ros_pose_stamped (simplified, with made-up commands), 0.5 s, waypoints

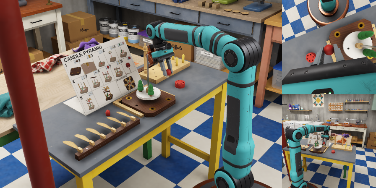R 549 -119 143, -39 5 -92, 13 99 0, 30. Base. Camera -463 1129 904, 61 -63 -48, -73 -68 -3
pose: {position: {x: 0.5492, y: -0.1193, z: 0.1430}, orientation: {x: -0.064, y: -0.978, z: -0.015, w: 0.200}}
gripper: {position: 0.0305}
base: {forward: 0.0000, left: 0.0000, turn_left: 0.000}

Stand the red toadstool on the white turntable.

pose: {position: {x: 0.5724, y: -0.0664, z: 0.1566}, orientation: {x: -0.239, y: -0.926, z: -0.077, w: 0.284}}
gripper: {position: 0.0001}
base: {forward: -0.0002, left: -0.0001, turn_left: 0.000}
